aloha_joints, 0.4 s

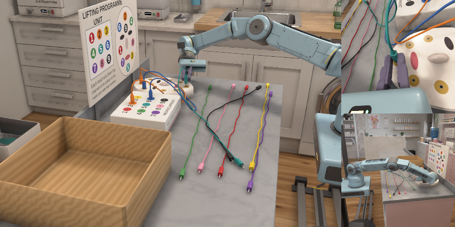R joints 33 73 25 46 -10 124 15, 670 -116 74, -15 91 -39, 99 17 0, 11. Torso joints 507. Base. Camera 342 1142 554, 26 -86 -44, -96 -29 0
[0.573, 1.277, 0.436, 0.799, -0.177, 2.159, 0.257, 0.15, 0.507, 0.000, 0.000, 0.000]

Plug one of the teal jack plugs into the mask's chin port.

[0.581, 1.271, 0.433, 0.828, -0.167, 2.137, 0.252, 0.00, 0.507, 0.000, 0.000, 0.000]
